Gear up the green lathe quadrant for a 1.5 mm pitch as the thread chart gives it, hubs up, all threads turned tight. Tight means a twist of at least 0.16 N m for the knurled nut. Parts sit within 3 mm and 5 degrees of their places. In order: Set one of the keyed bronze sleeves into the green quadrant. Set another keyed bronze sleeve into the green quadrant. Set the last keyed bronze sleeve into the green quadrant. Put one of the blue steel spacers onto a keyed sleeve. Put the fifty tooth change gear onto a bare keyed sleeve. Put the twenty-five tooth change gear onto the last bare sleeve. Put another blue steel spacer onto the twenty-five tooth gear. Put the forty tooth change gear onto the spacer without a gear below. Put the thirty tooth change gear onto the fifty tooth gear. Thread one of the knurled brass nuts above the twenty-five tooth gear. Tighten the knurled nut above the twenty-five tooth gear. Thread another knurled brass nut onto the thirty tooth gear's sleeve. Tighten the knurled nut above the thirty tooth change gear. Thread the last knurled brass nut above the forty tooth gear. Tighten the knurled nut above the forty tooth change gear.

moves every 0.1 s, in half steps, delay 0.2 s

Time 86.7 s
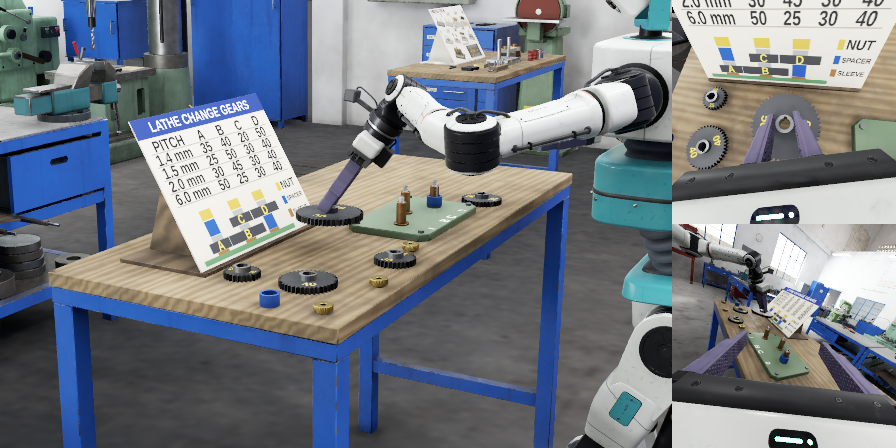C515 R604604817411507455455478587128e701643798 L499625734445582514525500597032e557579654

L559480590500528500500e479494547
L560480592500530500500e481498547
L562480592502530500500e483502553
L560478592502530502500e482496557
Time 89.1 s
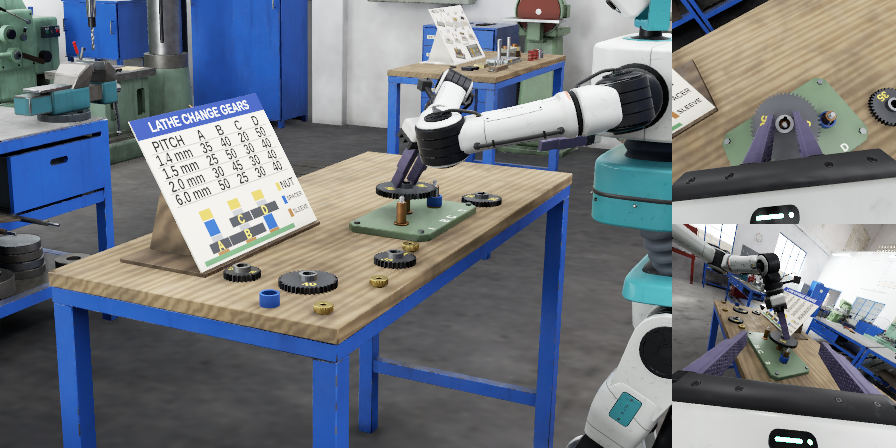C515 R604604817411507455455478587128e701643798 L539628796467582546581499559032e550585691

hold
L502506498
L502522498
L502530498
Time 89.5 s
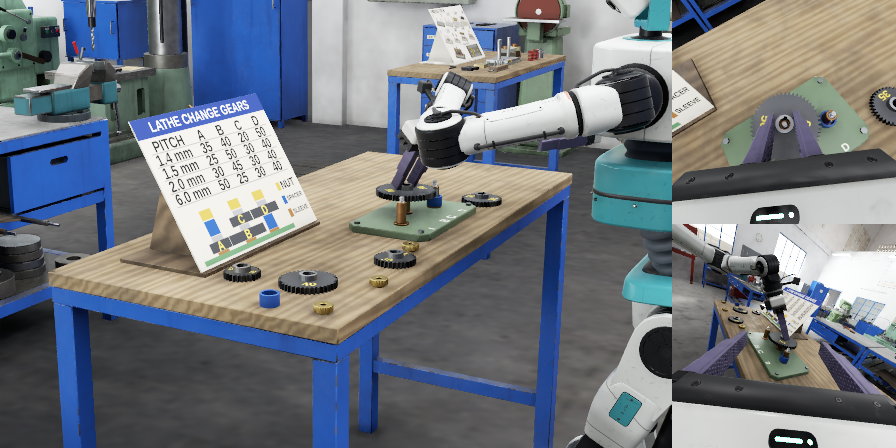C515 R604604817411507455455478587128e701643798 L539630796467582546581499559032e550586691

L502526498e502506496
L502520498
L502512498
L502502498
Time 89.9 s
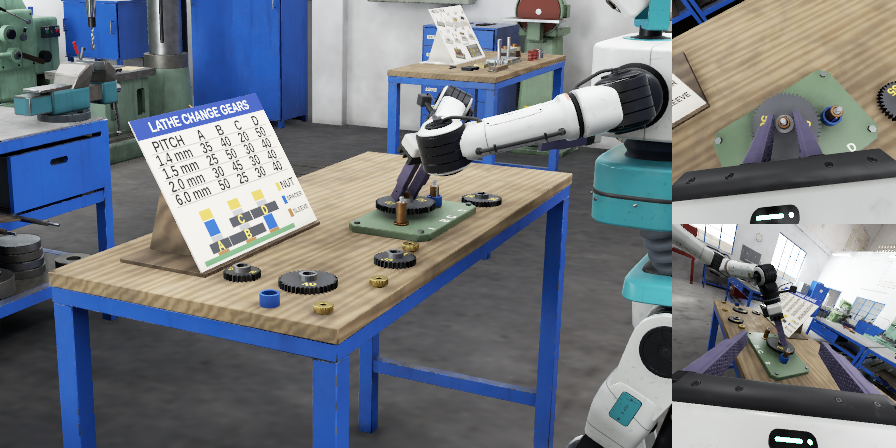C515 R604604817411507455455478587128e701643798 L539637796467582546581500559032e551588691

hold
hold
L502494498
L500498500500500500524
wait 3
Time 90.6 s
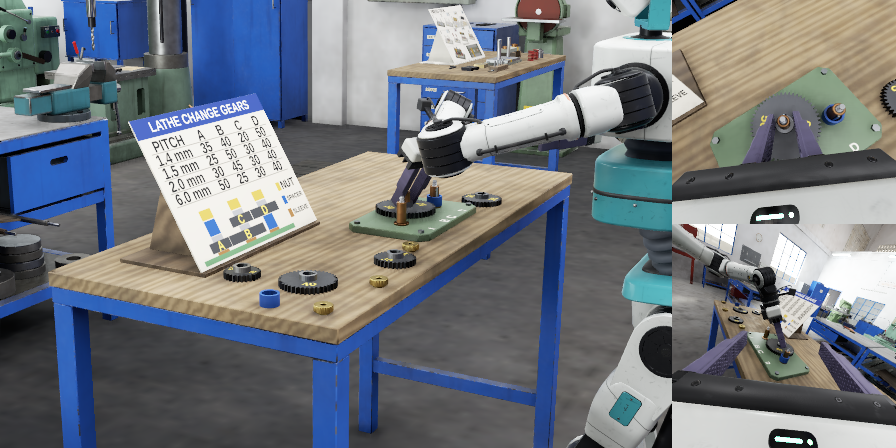C515 R604604817411507455455478587128e701643798 L539638796467582546581500559032e551589691

hold
L502504498
L502500498
L502482496
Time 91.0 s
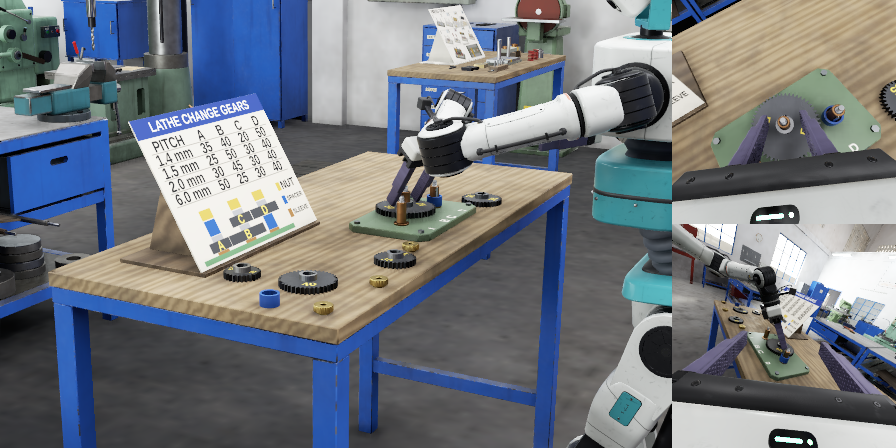C515 R604604817411507455455478587128e701643798 L538638796466582546581500559056e551589691

L502460494
L503434488
L499420478498498498500
L479434455498488498500
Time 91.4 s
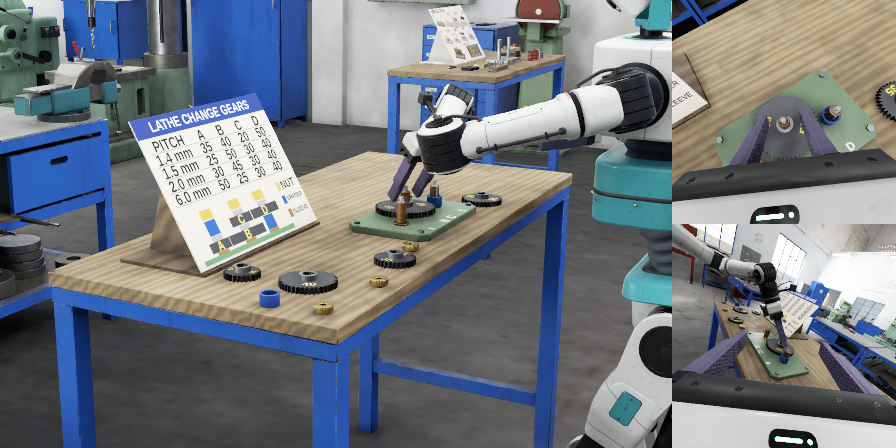C515 R604604817411507455455478587128e701643798 L539632795466582546581500559056e550585690

L456462431498480498500
L441484418498474498500
L433494414498472500500
L433500412498472500500
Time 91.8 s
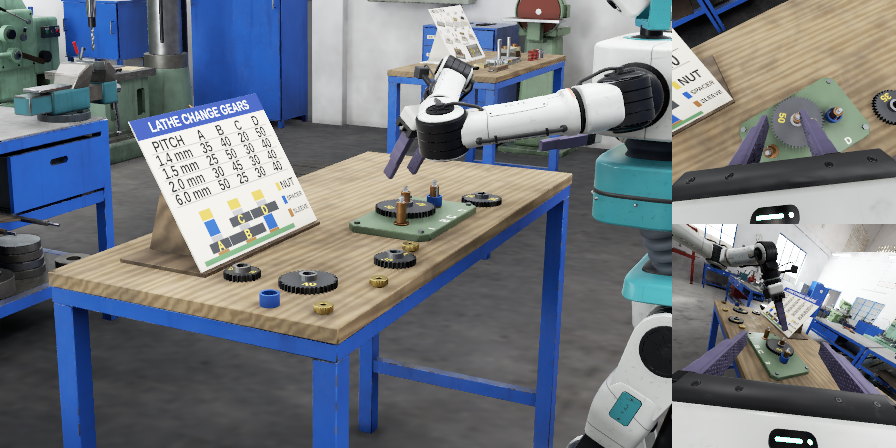C515 R604604817411507455455478587128e701643798 L533619783463583542574499567056e549580681

L433498410498472498500e510486438
L433498410498472498500
L433498412498470498500
L433500412498470498500
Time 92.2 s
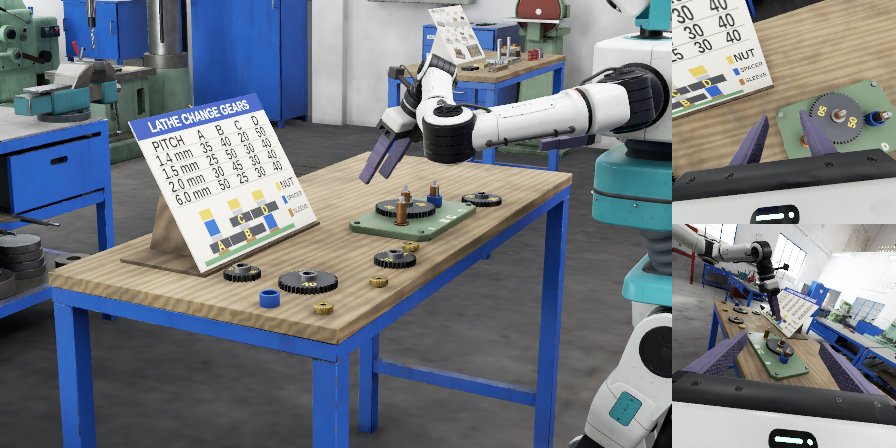C515 R604604817411507455455478587128e701643798 L518619764456584532558499581056e551578667

L433500410498472498500
L433498410498472500500
L435498412498472500500
L435500412498472498500
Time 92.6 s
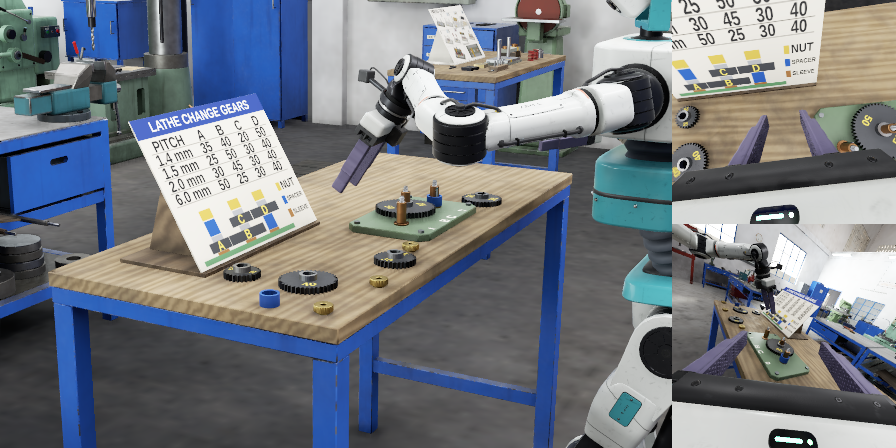C515 R604604817411507455455478587128e701643798 L503619744451585521539499592056e555577657

L433500412498472498500
L433498412500472498500e509488481
L435498412500472500500
L435498412498472500500
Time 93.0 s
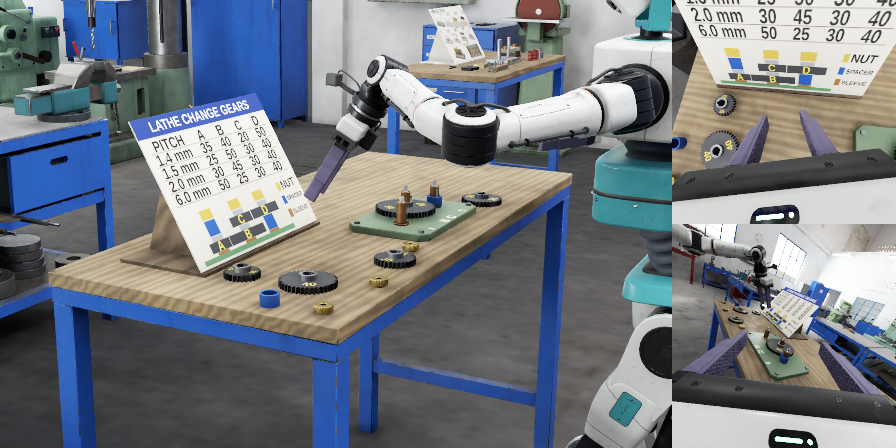C515 R604604817411507455455478587128e701643798 L487618722450586509516499599056e557575652

L435500412498472498500
L435506416500472498500
L437518420500474500500
L448538439498480500500
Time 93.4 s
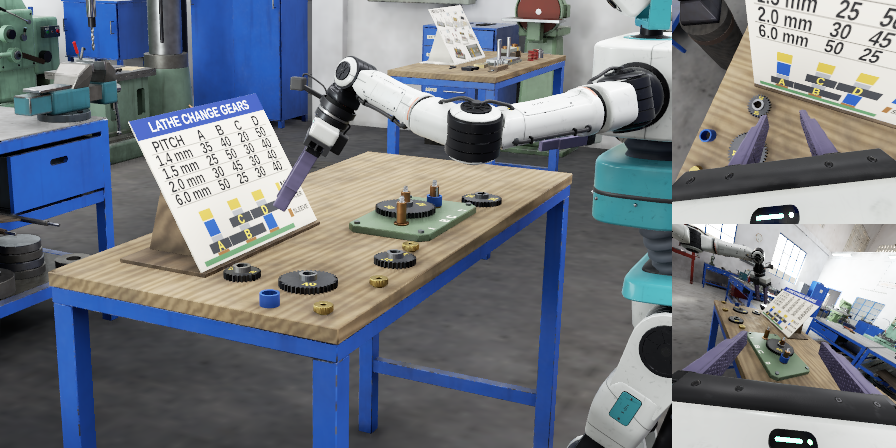C515 R604604817411507455455478587128e701643798 L474619705450587499497499600056e558574651

L460552461498488502500
L475552482
L486542493
L494522498500500500500
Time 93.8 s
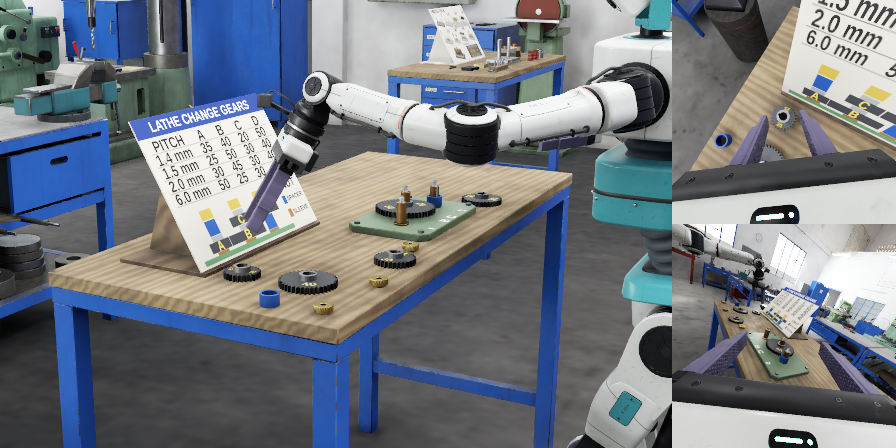C515 R604604817411507455455478587128e701643798 L464627693451587492484500599056e557577654

hold
hold
hold
L492518500
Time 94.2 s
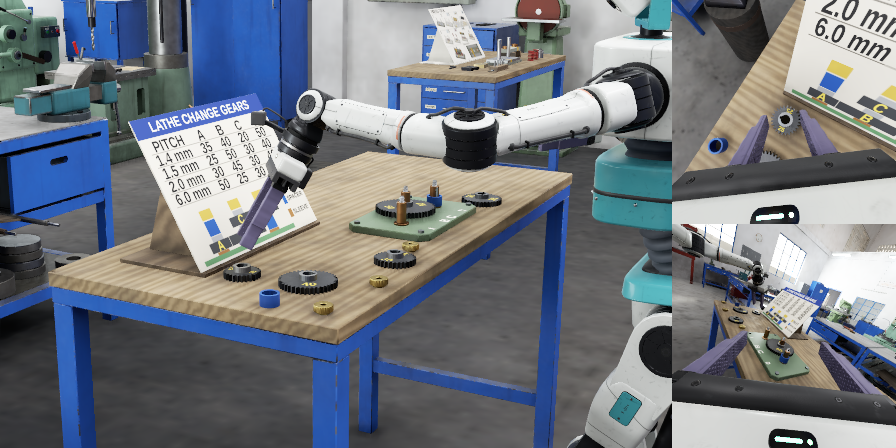C515 R604604817411507455455478587128e701643798 L463632693451587492484500599056e557578654

L486536497
L486542497
L488536497
L492532498
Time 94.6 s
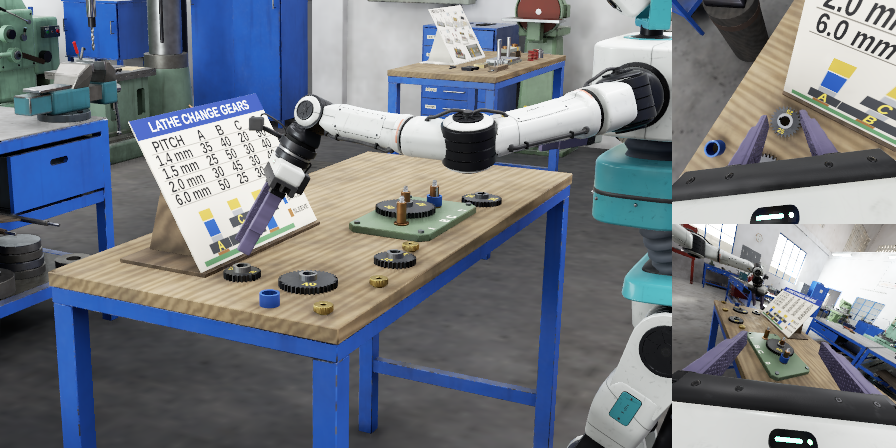C515 R604604817411507455455478587128e701643798 L461636692451587492484500599056e556580656

L496528500
L500516500
L500504500
hold
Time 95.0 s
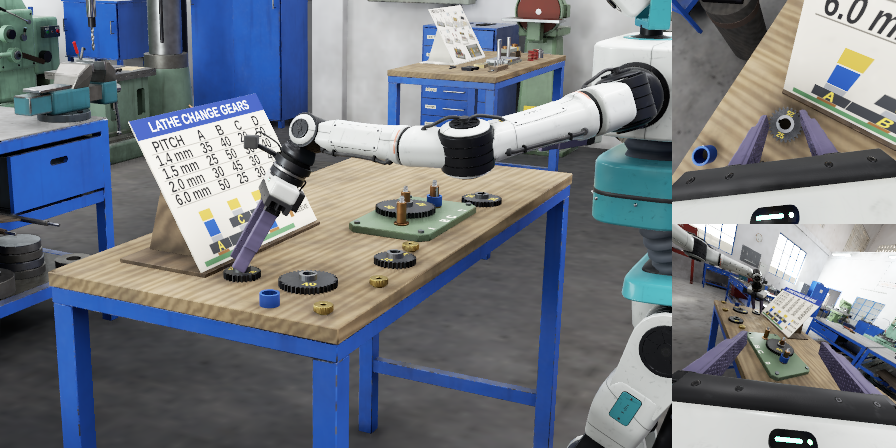C515 R604604817411507455455478587128e701643798 L459643692451587492484500599056e556582657

L500500500500498500460
L500500500500500500460
L500500500500500500460
hold
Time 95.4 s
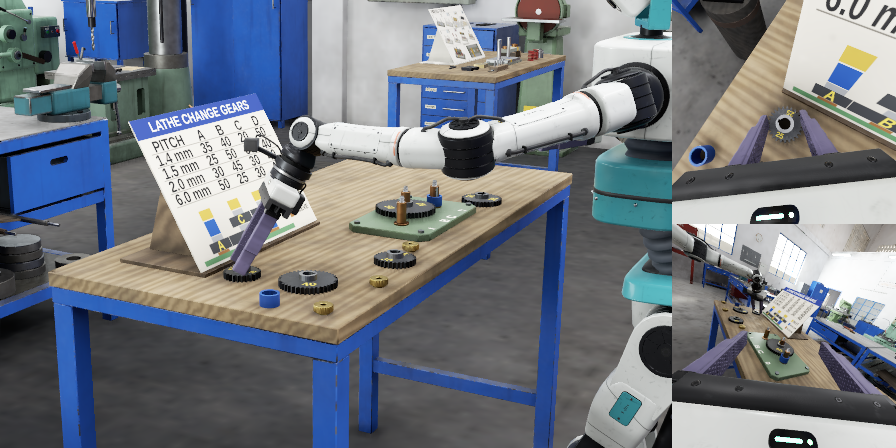C515 R604604817411507455455478587128e701643798 L459643692451587492484500599046e556582657

L500500500500500500465
hold
L500498500
L500482500
L500462500
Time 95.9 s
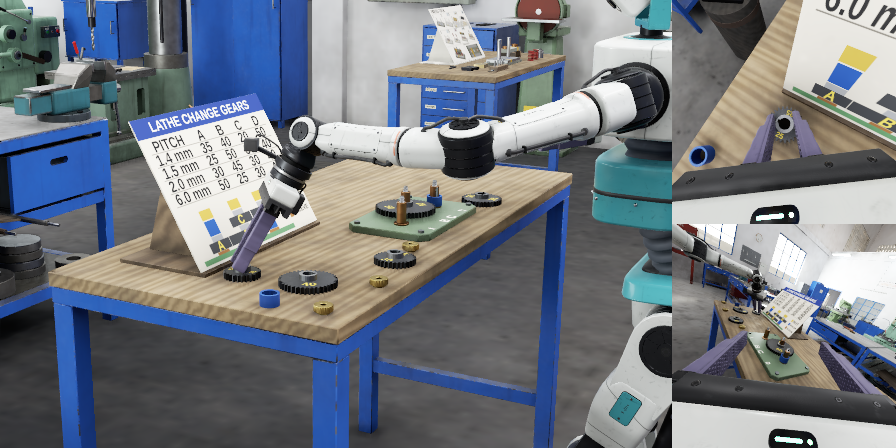C515 R604604817411507455455478587128e701643798 L459643692451587492484500599031e556582657

L500436500
L500424500
L500434502
L500456502
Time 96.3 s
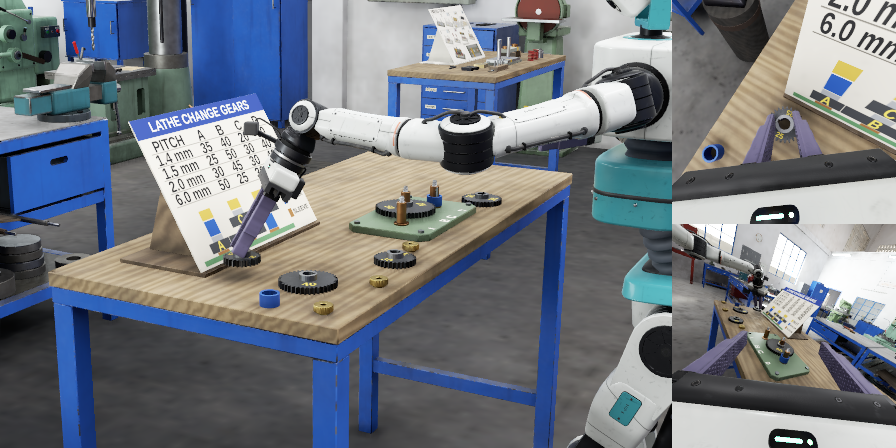C515 R604604817411507455455478587128e701643798 L459632692451587492484500599031e555578656

L500478500
L500490500
hold
hold
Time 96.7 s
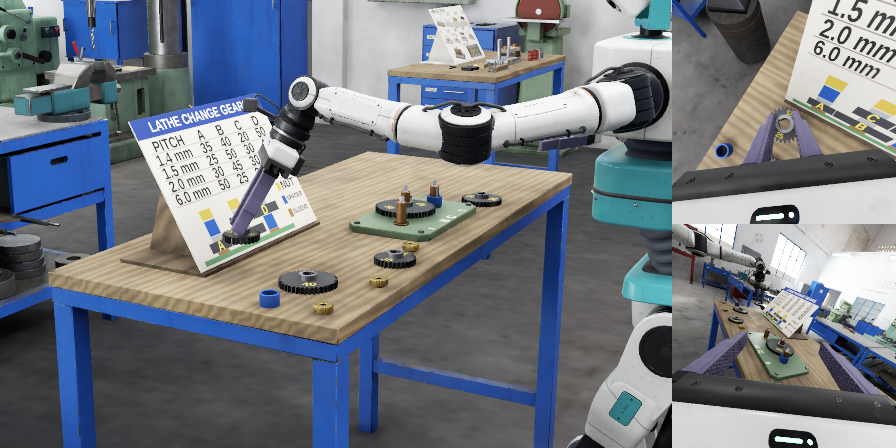C515 R604604817411507455455478587128e701643798 L459626692451587492484500599031e555576657

L515496515500510500500
L530494532500520500500
L543492545500530500500e514496471
L553492555500536500500e516490467
L557492558500538500500e516494471
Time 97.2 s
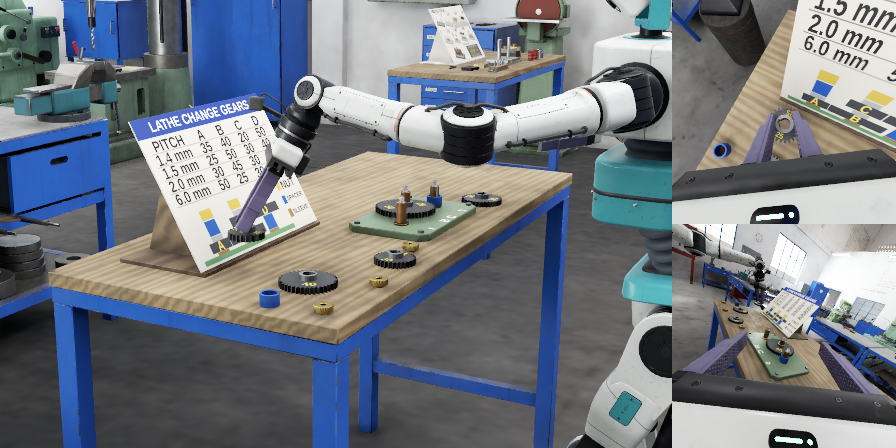C515 R604604817411507455455478587128e701643798 L464625697450587497494500600031e557576653

L557492558500538500500
L555492557500538500500
L556490560500538498500
L556490560500538498500
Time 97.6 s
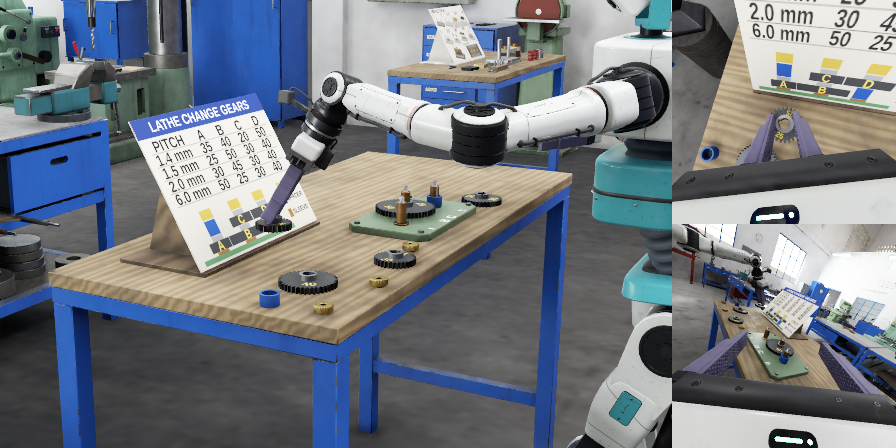C515 R604604817411507455455478586128e701643798 L477623711451586513526500596031e560575647

L557492558500538500500
L557492558500538500500
L557492558502538498500
L554490559502538498500
